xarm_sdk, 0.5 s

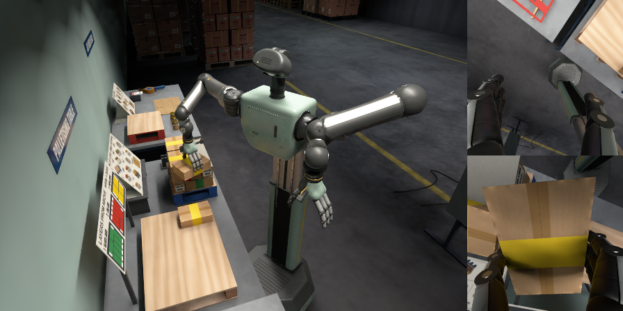R 216 -466 388, 1 1 -100, 11 99 1, 123, tips 0 -74 145, 23 67 146, 0 68 147, -23 67 146. L 331 353 611, 0 0 -100, 0 -100 0, 126, tips 0 76 145, 23 -74 147, 0 -74 147, -23 -74 147. Base. Camera 1064 702 1364, -60 -58 -55, -68 73 -3
right.set_servo_cartesian([216.5, -466.4, 387.9, 179.2, 0.2, 173.9])
right.set_gripper_position(832)
right.move_thumb(0.0, -73.6, 145.4)
right.move_index(23.0, 67.5, 146.4)
right.move_middle(0.0, 67.6, 146.7)
right.move_ring(-23.0, 67.4, 146.4)
left.set_servo_cartesian([331.2, 352.8, 610.5, 180.0, 0.1, 0.0])
left.set_gripper_position(850)
left.move_thumb(0.0, 75.7, 144.9)
left.move_index(23.0, -74.1, 146.5)
left.move_middle(0.0, -74.1, 146.5)
left.move_ring(-23.0, -74.1, 146.5)
base.move(0.0, 0.0, 0.0)

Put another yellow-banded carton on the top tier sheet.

right.set_servo_cartesian([115.5, -568.9, 403.6, 179.8, 0.0, 196.2])
right.set_gripper_position(730)
right.move_thumb(0.0, -57.7, 150.4)
right.move_index(23.0, 57.8, 148.3)
right.move_middle(0.0, 60.0, 148.5)
right.move_ring(-23.0, 58.6, 148.3)
left.set_servo_cartesian([331.3, 353.3, 610.1, 180.0, 0.1, 0.0])
